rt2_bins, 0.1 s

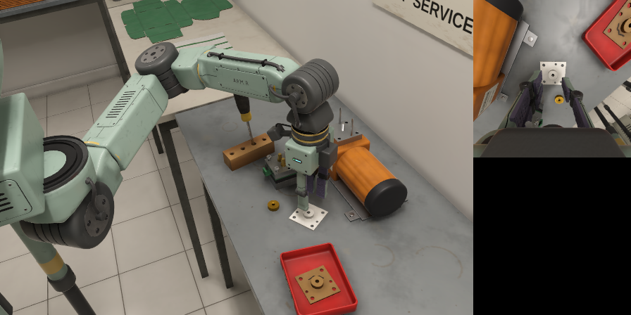R 646 -32 63, 0 1 -100, -85 -53 0, 36. Base. Camera 375 -552 665, 19 74 -64, 93 -34 -11

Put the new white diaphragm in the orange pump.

0 128 128 122 128 128 128 179 128 128 128
